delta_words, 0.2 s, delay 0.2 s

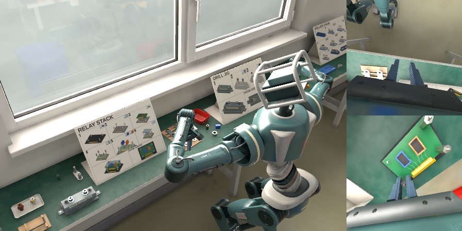R 771 1183 1813, -1 100 1, 99 1 12, 12. L 60 1098 1145, 0 100 -1, -84 0 -54, 28. Base. Camera 1229, 0 61 79, 100 0 0

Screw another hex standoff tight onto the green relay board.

R right 0 cw 51 tipleft 1 close 12 L right 0 B500500500
